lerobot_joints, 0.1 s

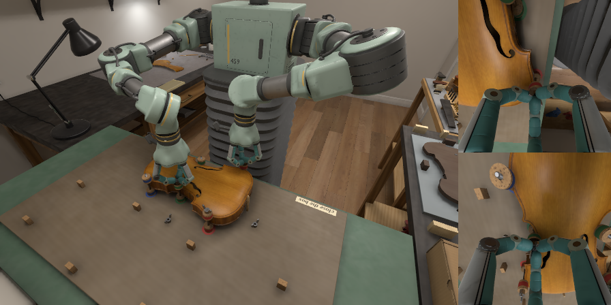R joints 81 15 -91 87 -131 104 79, 510 -23 916, 0 0 -100, -79 62 0, 8, tips 0 -12 132, 9 7 133, -10 8 130. L joints 99 27 -120 132 -124 78 -62, 345 109 917, 0 0 -100, -83 -56 0, 2, tips 0 11 133, 4 -9 132, -6 -3 127. Torso joints 412. Base. Camera 850 332 1392, -69 -37 -62, -47 88 0
{"right_j1.pos": 81.0, "right_j2.pos": 14.7, "right_j3.pos": -91.5, "right_j4.pos": 87.4, "right_j5.pos": -131.1, "right_j6.pos": 103.5, "right_j7.pos": 78.8, "right_grip.pos": 6, "right_thumb_x.pos": 0.0, "right_thumb_y.pos": -12.3, "right_thumb_z.pos": 132.4, "right_index_x.pos": 8.6, "right_index_y.pos": 6.5, "right_index_z.pos": 132.7, "right_middle_x.pos": -9.9, "right_middle_y.pos": 8.2, "right_middle_z.pos": 129.9, "left_j1.pos": 99.0, "left_j2.pos": 27.1, "left_j3.pos": -119.6, "left_j4.pos": 131.9, "left_j5.pos": -123.9, "left_j6.pos": 77.5, "left_j7.pos": -62.1, "left_grip.pos": 2, "left_thumb_x.pos": 0.0, "left_thumb_y.pos": 10.9, "left_thumb_z.pos": 132.5, "left_index_x.pos": 4.1, "left_index_y.pos": -9.5, "left_index_z.pos": 132.2, "left_middle_x.pos": -5.5, "left_middle_y.pos": -2.8, "left_middle_z.pos": 126.8, "t1.pos": 412.1, "forward.pos": 0.0, "left.pos": 0.0, "turn_left.pos": 0.0}

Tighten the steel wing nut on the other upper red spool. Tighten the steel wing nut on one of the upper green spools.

{"right_j1.pos": 77.1, "right_j2.pos": 14.6, "right_j3.pos": -85.5, "right_j4.pos": 87.1, "right_j5.pos": -138.2, "right_j6.pos": 109.9, "right_j7.pos": 115.0, "right_grip.pos": 0, "right_thumb_x.pos": 1.0, "right_thumb_y.pos": 3.7, "right_thumb_z.pos": 118.4, "right_index_x.pos": -8.4, "right_index_y.pos": -11.5, "right_index_z.pos": 110.7, "right_middle_x.pos": -7.9, "right_middle_y.pos": -0.8, "right_middle_z.pos": 127.9, "left_j1.pos": 104.8, "left_j2.pos": 23.7, "left_j3.pos": -127.4, "left_j4.pos": 132.1, "left_j5.pos": -120.3, "left_j6.pos": 68.2, "left_j7.pos": -97.5, "left_grip.pos": 0, "left_thumb_x.pos": 0.0, "left_thumb_y.pos": -5.1, "left_thumb_z.pos": 119.8, "left_index_x.pos": -12.7, "left_index_y.pos": 7.2, "left_index_z.pos": 114.4, "left_middle_x.pos": 3.4, "left_middle_y.pos": 1.9, "left_middle_z.pos": 120.0, "t1.pos": 412.1, "forward.pos": 0.0, "left.pos": 0.2, "turn_left.pos": 0.0}
